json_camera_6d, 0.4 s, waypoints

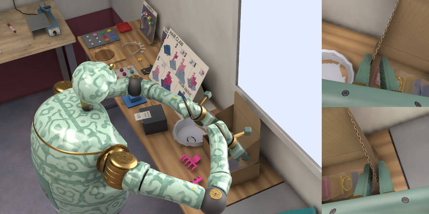R 332 193 1791, 60 47 65, 33 59 -74, 12. L 242 61 1956, 66 27 70, 50 54 -68, 17. Base. Camera 1479, -8 -77 -64
{"right": {"position": [0.332, 0.193, 1.791], "rotation": [0.731, -0.653, -0.198, 0.330, 0.592, -0.735], "gripper": 0.012}, "left": {"position": [0.242, 0.061, 1.956], "rotation": [0.562, -0.796, -0.222, 0.497, 0.541, -0.679], "gripper": 0.017}, "base": [0.000, 0.000, 0.000]}

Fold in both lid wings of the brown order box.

{"right": {"position": [0.326, 0.187, 1.799], "rotation": [0.722, -0.670, -0.174, 0.360, 0.578, -0.732], "gripper": 0.008}, "left": {"position": [0.246, 0.068, 1.947], "rotation": [0.573, -0.785, -0.235, 0.471, 0.550, -0.690], "gripper": 0.010}, "base": [0.000, 0.000, 0.000]}
